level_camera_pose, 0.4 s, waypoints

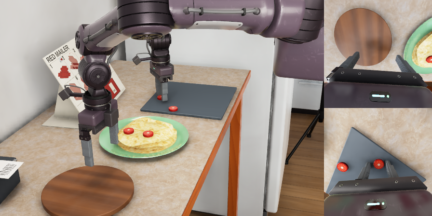R -21 619 1515, 0 100 0, -35 1 94, 45. L -169 547 985, 0 100 0, 41 0 91, 110. Base. Camera 644, -1 41 91, 100 3 0
R495655629500600500465501594045 L458637496500600500541500591110 B500500500

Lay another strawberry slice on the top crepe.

R494655629500600500465500594031
